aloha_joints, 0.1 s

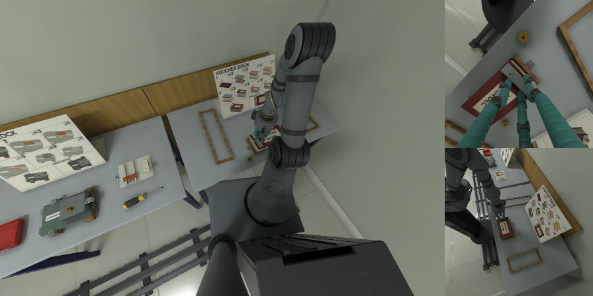R joints 31 -27 29 144 -2 8 -23, 423 -100 80, -1 0 -100, -29 96 0, 33. Torso joints 772. Base. Camera 4 161 807, 47 -6 -88, -13 -99 0
[0.544, -0.463, 0.507, 2.520, -0.042, 0.142, -0.406, 0.25, 0.772, 0.000, 0.000, 0.000]

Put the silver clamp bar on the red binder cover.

[0.626, -0.595, 0.534, 2.491, -0.044, 0.144, -0.356, 0.19, 0.773, 0.000, 0.000, 0.000]
